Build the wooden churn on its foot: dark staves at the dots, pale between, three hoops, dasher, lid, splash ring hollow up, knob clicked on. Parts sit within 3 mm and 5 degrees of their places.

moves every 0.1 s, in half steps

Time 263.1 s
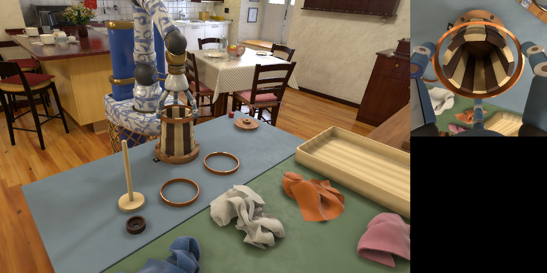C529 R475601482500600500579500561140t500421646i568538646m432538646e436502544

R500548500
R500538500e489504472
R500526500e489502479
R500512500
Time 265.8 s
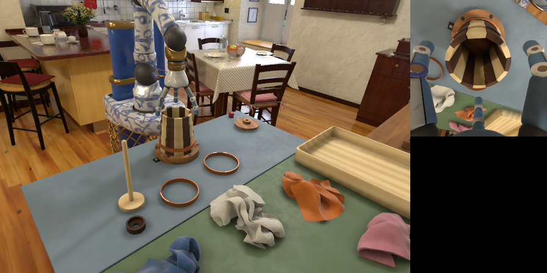C529 R475596482501600500579499561142t500418647i571541646m429541647e436501546

R530476464
R548466445
R563464434
R575478432
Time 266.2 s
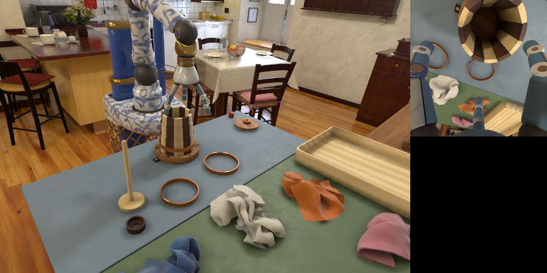C529 R486589470500600501579499561142t500418647i571541646m429541647e434504531

R582502437498500499500
R579538455
R574568474
R569584487498500499500
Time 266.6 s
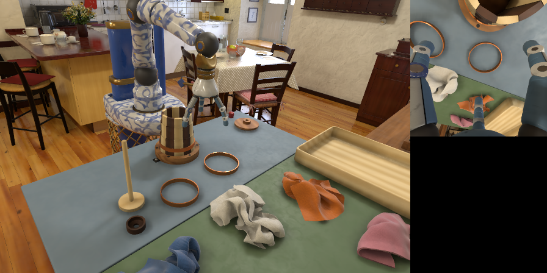C529 R503599461500600501579500561142t500418647i571541646m429541647e440514512

R562590493
R562592495
R560592495
R553592496498500499500e542552456
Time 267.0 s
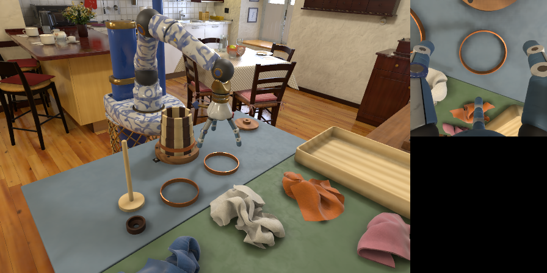C529 R516619460500600501579500561142t500418647i571541646m429541647e450524501

R539590498
R522574500
R508552501
R502526501
